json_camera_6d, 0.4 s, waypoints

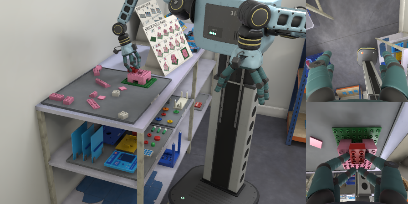R -96 -186 1777, 35 89 29, 39 -42 82, 34, tips 18 -24 130, 19 26 131, -19 9 127, -19 -9 127. L 256 -30 951, -2 89 45, -81 -28 51, 112, tips 19 66 131, 19 -66 131, -19 -66 131, -19 66 131. Base. Camera 728, 2 -89 -45
{"right": {"position": [-0.096, -0.186, 1.777], "rotation": [-0.851, 0.173, 0.496, 0.391, -0.422, 0.818], "gripper": 0.034, "thumb": [0.018, -0.024, 0.130], "index": [0.019, 0.026, 0.131], "middle": [-0.019, 0.009, 0.127], "ring": [-0.019, -0.009, 0.127]}, "left": {"position": [0.256, -0.030, 0.951], "rotation": [-0.583, 0.359, -0.729, -0.812, -0.278, 0.512], "gripper": 0.112, "thumb": [0.019, 0.066, 0.131], "index": [0.019, -0.066, 0.131], "middle": [-0.019, -0.066, 0.131], "ring": [-0.019, 0.066, 0.131]}, "base": [0.000, 0.000, 0.000]}

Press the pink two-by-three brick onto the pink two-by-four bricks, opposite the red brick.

{"right": {"position": [-0.094, -0.240, 1.750], "rotation": [-0.850, 0.176, 0.496, 0.391, -0.421, 0.819], "gripper": 0.042, "thumb": [0.018, -0.029, 0.131], "index": [0.019, 0.029, 0.131], "middle": [-0.019, 0.028, 0.131], "ring": [-0.019, -0.028, 0.131]}, "left": {"position": [0.257, -0.029, 0.950], "rotation": [-0.583, 0.359, -0.729, -0.812, -0.279, 0.512], "gripper": 0.112, "thumb": [0.019, 0.066, 0.131], "index": [0.019, -0.066, 0.131], "middle": [-0.019, -0.066, 0.131], "ring": [-0.019, 0.066, 0.131]}, "base": [0.000, 0.000, 0.000]}
